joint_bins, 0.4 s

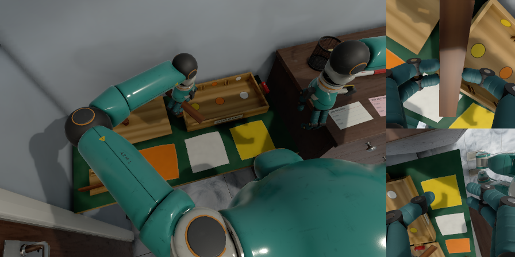R joints 83 69 -54 139 102 -96 -81, 290 -173 219, 0 0 -100, -98 17 0, 45, tips 0 -32 145, 12 31 146, -12 31 146. L joints 88 54 -79 99 -99 80 8, 505 162 117, 16 5 -99, 54 -84 5, 28, tips 0 23 129, 12 -21 130, -12 -21 131. Torso joints 481. Base. Camera 20 238 814, 47 -11 -87, -27 -96 -3

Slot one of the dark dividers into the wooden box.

128 128 128 128 128 128 128 93 128 128 128 128 128 128 128 128 128 140 84 125 88 121 125 76 26 128 128 128 128 128 128 128 129 127 128 128 128 128
